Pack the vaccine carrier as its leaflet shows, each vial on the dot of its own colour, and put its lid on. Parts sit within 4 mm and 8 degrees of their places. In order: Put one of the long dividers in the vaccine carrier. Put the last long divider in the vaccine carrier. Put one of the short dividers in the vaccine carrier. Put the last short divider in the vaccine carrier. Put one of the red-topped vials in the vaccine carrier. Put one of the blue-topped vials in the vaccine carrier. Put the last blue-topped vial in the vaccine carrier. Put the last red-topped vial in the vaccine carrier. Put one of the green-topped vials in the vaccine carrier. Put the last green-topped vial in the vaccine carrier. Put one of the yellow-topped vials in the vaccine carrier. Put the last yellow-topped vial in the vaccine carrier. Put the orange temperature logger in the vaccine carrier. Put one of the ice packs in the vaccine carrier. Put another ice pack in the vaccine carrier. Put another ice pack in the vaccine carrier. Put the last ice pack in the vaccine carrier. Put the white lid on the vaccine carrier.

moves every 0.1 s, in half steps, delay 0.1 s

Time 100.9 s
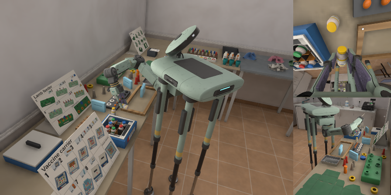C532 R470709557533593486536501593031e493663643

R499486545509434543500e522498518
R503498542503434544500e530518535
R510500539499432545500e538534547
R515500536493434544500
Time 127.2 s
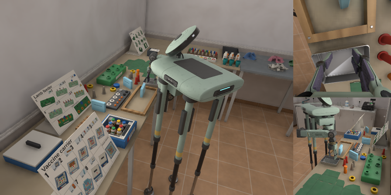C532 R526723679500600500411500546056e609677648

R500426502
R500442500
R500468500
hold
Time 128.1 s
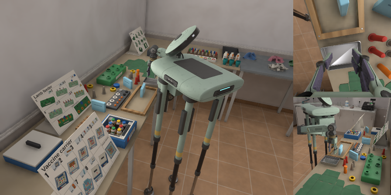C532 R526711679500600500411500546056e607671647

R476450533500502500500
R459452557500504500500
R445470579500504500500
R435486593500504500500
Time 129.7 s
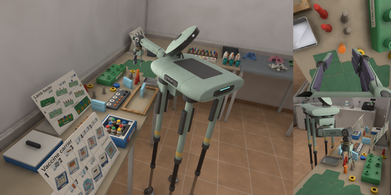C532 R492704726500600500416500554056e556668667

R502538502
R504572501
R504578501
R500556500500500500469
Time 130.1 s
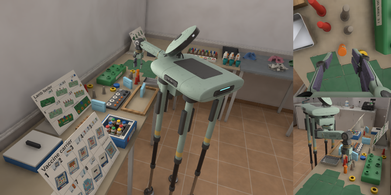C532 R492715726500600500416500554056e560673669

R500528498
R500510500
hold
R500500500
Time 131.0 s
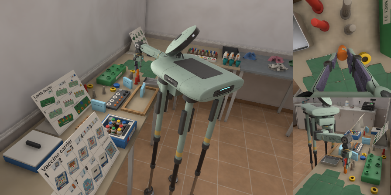C532 R492718726500600500416500554029e560675669

R500430498
R499406486
R495404466
R491420436500498500500
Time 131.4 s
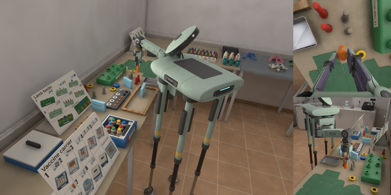C532 R492699721500600500416500554029e558666667

R487444409500496500500
R485470389500496500500
R484488381498496500500
R483496375496496501500
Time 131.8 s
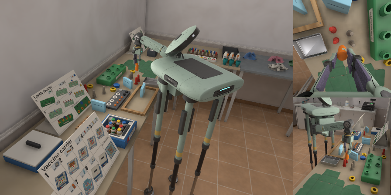C532 R489693701500600502414499551029e567661663

R484500371496496501500e529480484
R483502369498496498500e523480485
R481502369498496500500e514482487
R482500373496496501500
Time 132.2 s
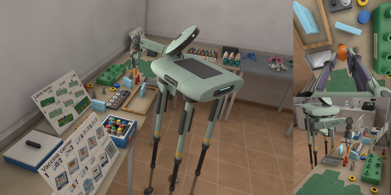C532 R486693674500600502413499549029e572656660

R482500373496496501500
R482500373498496500500e481502506
R481502369498494500500e470508512
R481502369e463496508
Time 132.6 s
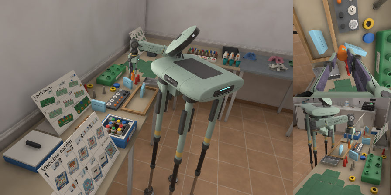C532 R483693648500600501411499546029e569655660

R482500371498496498500e449498510
R481500369498496500500e436498509
R480502373498496500500e423506512
R481500369498496500500e408504509
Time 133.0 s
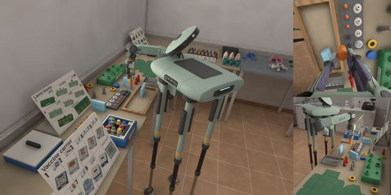C532 R479693621500600501410499543029e557654661

R482500371498494500500e398502502
R482500371e387502495
R482502373496496501500e384498481
R482500371496496501500e374502471
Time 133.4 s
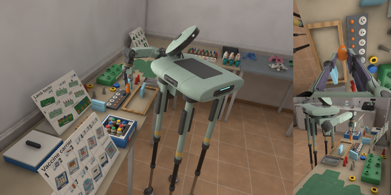C532 R476693594500600501408499540029e534654660

R481500369498494500500e363506459
R482500371e366502444
R482500373498496500500e371504430
R482500373498496500500e375510419
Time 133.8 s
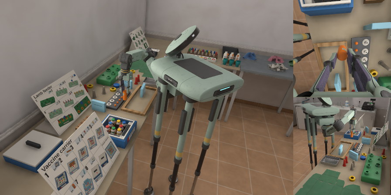C532 R472693564500600501407500537029e506654648

R481500369498496500500e385504407
R479502369498496500500e395506397
R481500369498494500500e412500391
R482500371e417512384
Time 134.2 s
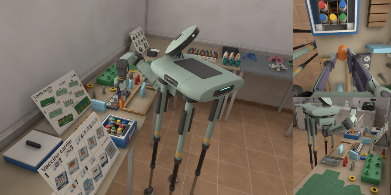C532 R469693541500600501406500534029e484654626

R482500371498496500500e431510381
R482502373498496500500e447504382
R482502383498496502500
R485512407
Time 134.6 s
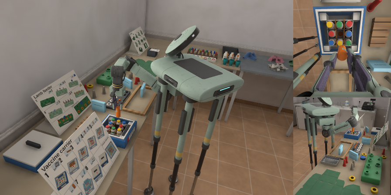C532 R466693515501600501405500531029e473655601

R490520439498498502500
R494518471
hold
R498500500498500500500
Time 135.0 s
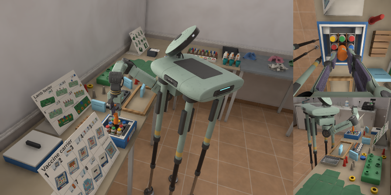C532 R465696506500600501405500530029e472655594

hold
R498504500
R498518500
R498532502
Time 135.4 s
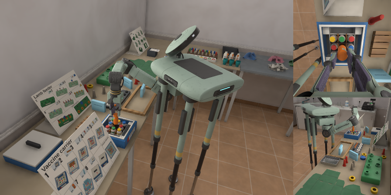C532 R464698506500600500405500530029e471656595

R498540502
R500540500
R500546500
R500552500
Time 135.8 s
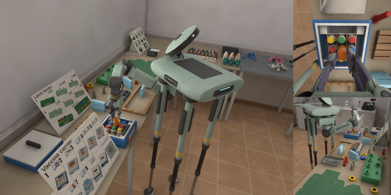C532 R464707507500600500405500530029e470659596

R500546500
R500536500
R500518500
R500504500500500500510
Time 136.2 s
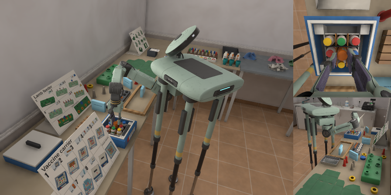C532 R464714507500600500405500530029e468662597

R500500500500500500507
hold
hold
hold
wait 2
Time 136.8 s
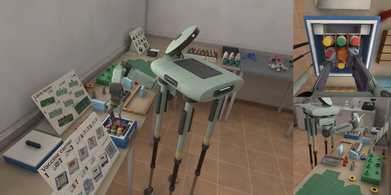C532 R464714507500600500405500530036e468662597

hold
R500494500
R498466502500498500500
R494438509500494500500
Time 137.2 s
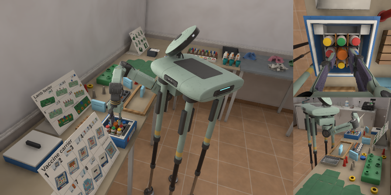C532 R464713507500600500405500530036e469661597

R480430533500476500500
R463442559500458500512
R447462580500444500500
R439480592500434500500
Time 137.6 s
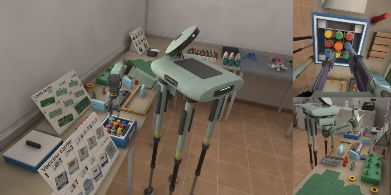C532 R459700515500600500400500510038e471661604

R436492597502430500500
R435498599502428500500e518520566
R435500599500428500500e523512563
R437500599500428500500e529500559
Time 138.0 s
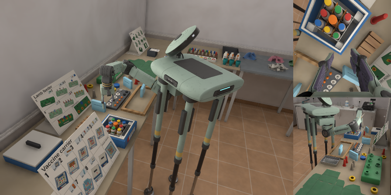C532 R445698535500600499408500461048e474666618

R435500601502426502500e527502552
R435500599502428502500e530494547
R436502597500430502500e522504538
R442504587500434502500e519502531
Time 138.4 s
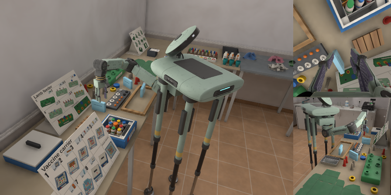C532 R432698556501600499440500420048e479667628

R456514566502450502500e517496523
R472518542502468502500e513496516
R488514519500484500500
R495506505
